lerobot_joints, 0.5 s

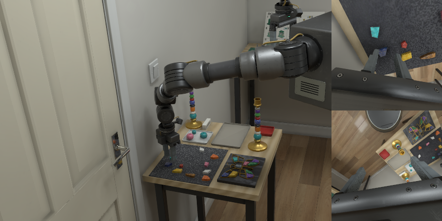R joints 133 8 -86 126 -69 39 -143, 316 -31 484, 0 0 -100, 0 100 0, 110. L joints 80 40 -120 69 -54 5 -149, 551 423 50, -1 -1 -100, -100 3 1, 38. Torso joints 857. Camera -698 1339 989, 73 -54 -42, -62 -78 -9
{"right_j1.pos": 133.0, "right_j2.pos": 7.7, "right_j3.pos": -86.1, "right_j4.pos": 125.9, "right_j5.pos": -68.8, "right_j6.pos": 39.0, "right_j7.pos": -142.6, "right_grip.pos": 100, "left_j1.pos": 80.2, "left_j2.pos": 40.2, "left_j3.pos": -119.9, "left_j4.pos": 69.4, "left_j5.pos": -53.5, "left_j6.pos": 5.3, "left_j7.pos": -148.8, "left_grip.pos": 35, "t1.pos": 856.5}

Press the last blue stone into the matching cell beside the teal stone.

{"right_j1.pos": 132.9, "right_j2.pos": 7.7, "right_j3.pos": -86.1, "right_j4.pos": 125.8, "right_j5.pos": -68.8, "right_j6.pos": 39.0, "right_j7.pos": -142.8, "right_grip.pos": 100, "left_j1.pos": 79.2, "left_j2.pos": 38.8, "left_j3.pos": -119.9, "left_j4.pos": 64.4, "left_j5.pos": -53.0, "left_j6.pos": 7.1, "left_j7.pos": -149.0, "left_grip.pos": 35, "t1.pos": 856.5}
